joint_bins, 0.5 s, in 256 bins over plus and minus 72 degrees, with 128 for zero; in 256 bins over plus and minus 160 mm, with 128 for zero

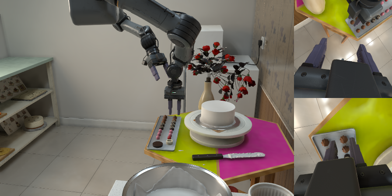R joints 61 13 -109 88 -62 -27 87, 336 -35 42, 0 0 -100, 97 -25 0, 30. L joints 5 60 -51 132 -31 -35 49, 299 110 183, 32 -53 -78, -85 -52 0, 70. Torso joints 643. Base. Camera 150 -1261 553, 4 94 -33, 100 -5 -3

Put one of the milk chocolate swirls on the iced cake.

126 126 127 122 132 128 124 73 128 128 128 128 128 128 128 191 128 128 128 128
